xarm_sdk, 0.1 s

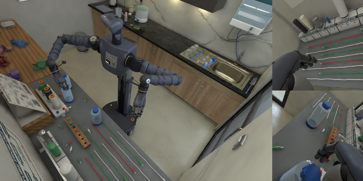R 445 -264 1045, -1 0 -100, 18 98 0, 64, tips 15 7 125, 24 86 126, 7 86 126, -10 40 66, -22 39 59. L 359 429 1211, 0 0 -100, -94 -34 0, 96, tips 15 12 123, 21 -106 124, 4 -106 125, -13 -107 122, -28 -104 102. Base. Camera 915 702 2079, -60 -31 -74, -56 82 11
right.set_servo_cartesian([445.1, -263.8, 1045.0, -180.0, -0.4, 169.4])
right.set_gripper_position(571)
right.move_thumb(15.2, 6.8, 124.7)
right.move_index(23.7, 86.4, 125.6)
right.move_middle(6.7, 86.0, 125.7)
right.move_ring(-10.0, 40.3, 66.2)
right.move_little(-21.6, 39.3, 59.4)
left.set_servo_cartesian([359.4, 429.0, 1210.9, 180.0, -0.1, -70.1])
left.set_gripper_position(850)
left.move_thumb(15.1, 12.0, 123.1)
left.move_index(21.1, -105.7, 124.2)
left.move_middle(4.0, -106.2, 125.3)
left.move_ring(-12.5, -106.9, 121.6)
left.move_little(-28.1, -104.4, 102.2)
base.move(0.0, 0.0, 0.0)

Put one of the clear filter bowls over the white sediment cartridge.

right.set_servo_cartesian([445.6, -263.9, 1032.2, -180.0, 0.3, 169.4])
right.move_thumb(15.3, 6.9, 124.7)
right.move_index(23.7, 86.6, 125.6)
right.move_middle(6.7, 85.9, 125.7)
right.move_ring(-10.0, 40.2, 65.4)
right.move_little(-21.2, 38.7, 58.6)
left.set_servo_cartesian([359.2, 428.9, 1210.9, 180.0, -0.1, -70.1])
